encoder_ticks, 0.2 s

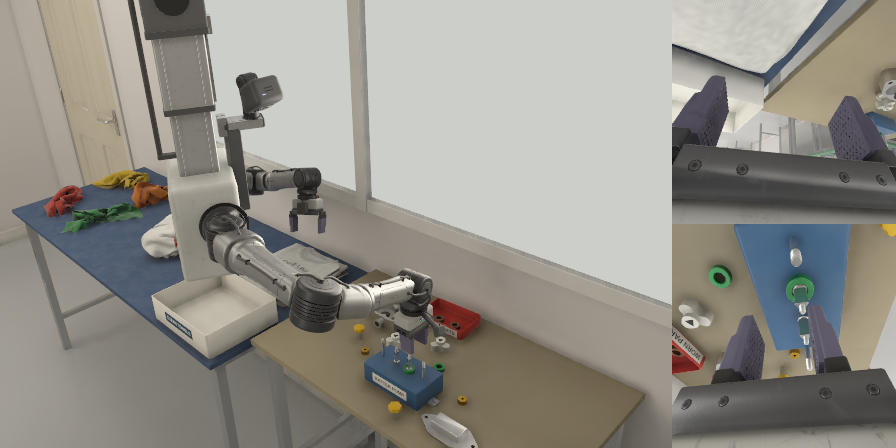R joints 90 71 -108 104 85 -72 -85, 468 -432 145, 1 0 -100, -87 -49 -1, 42. L joints 33 57 -39 136 86 -95 117, 326 220 190, -14 -32 -94, 79 -61 9, 94. Torso joints 421. Base. Camera -3 -1705 1173, 19 87 -45, 97 -25 -6
3067,2851,822,3228,3017,1228,1078,42,2426,2701,1605,3599,3022,967,3385,94,421,0,0,2048

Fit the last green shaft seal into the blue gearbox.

3073,2757,804,3135,3049,1245,1075,42,2433,2702,1609,3602,3030,963,3389,94,417,0,0,2048
